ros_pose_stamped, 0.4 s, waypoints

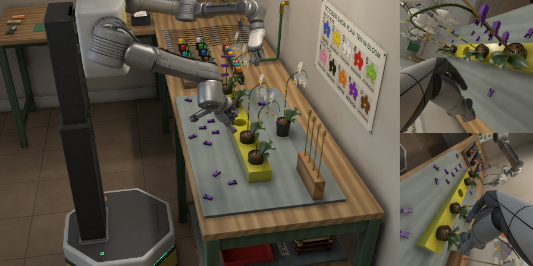R 460 -477 239, 50 -5 -86, 9 100 -1, 13, tips 16 30 122, 18 72 124, 7 47 81, -11 44 71. L 701 88 194, 32 -8 -94, 48 87 9, 11, tips 17 -31 122, 18 -69 123, 7 -47 79, -11 -44 70. Base. Camera 133 -1901 1163, 12 83 -54, 99 -16 -2
right_pose: {position: {x: 0.4605, y: -0.4773, z: 0.2388}, orientation: {x: 0.042, y: 0.964, z: -0.014, w: 0.261}}
right_gripper: {position: 0.0126}
right_thumb: {thumb_x: 0.0164, thumb_y: 0.0303, thumb_z: 0.1220}
right_index: {index_x: 0.0177, index_y: 0.0715, index_z: 0.1237}
right_middle: {middle_x: 0.0070, middle_y: 0.0466, middle_z: 0.0807}
right_ring: {ring_x: -0.0109, ring_y: 0.0436, ring_z: 0.0711}
left_pose: {position: {x: 0.7006, y: 0.0885, z: 0.1941}, orientation: {x: 0.251, y: 0.953, z: 0.001, w: 0.168}}
left_gripper: {position: 0.0105}
left_thumb: {thumb_x: 0.0166, thumb_y: -0.0313, thumb_z: 0.1215}
left_index: {index_x: 0.0182, index_y: -0.0690, index_z: 0.1226}
left_middle: {middle_x: 0.0068, middle_y: -0.0471, middle_z: 0.0787}
left_ring: {ring_x: -0.0108, ring_y: -0.0437, ring_z: 0.0700}
base: {forward: 0.0000, left: 0.0000, turn_left: 0.000}

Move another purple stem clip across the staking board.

right_pose: {position: {x: 0.4607, y: -0.4771, z: 0.2387}, orientation: {x: 0.042, y: 0.964, z: -0.013, w: 0.261}}
right_thumb: {thumb_x: 0.0161, thumb_y: 0.0299, thumb_z: 0.1221}
right_index: {index_x: 0.0177, index_y: 0.0723, index_z: 0.1239}
right_middle: {middle_x: 0.0069, middle_y: 0.0466, middle_z: 0.0808}
right_ring: {ring_x: -0.0109, ring_y: 0.0435, ring_z: 0.0715}
left_pose: {position: {x: 0.7050, y: 0.0294, z: 0.0559}, orientation: {x: 0.411, y: 0.890, z: -0.080, w: 0.179}}
left_gripper: {position: 0.0136}
left_thumb: {thumb_x: 0.0161, thumb_y: -0.0297, thumb_z: 0.1219}
left_index: {index_x: 0.0181, index_y: -0.0712, index_z: 0.1240}
left_middle: {middle_x: 0.0068, middle_y: -0.0475, middle_z: 0.0798}
left_ring: {ring_x: -0.0108, ring_y: -0.0439, ring_z: 0.0711}
base: {forward: 0.0000, left: 0.0001, turn_left: 0.000}
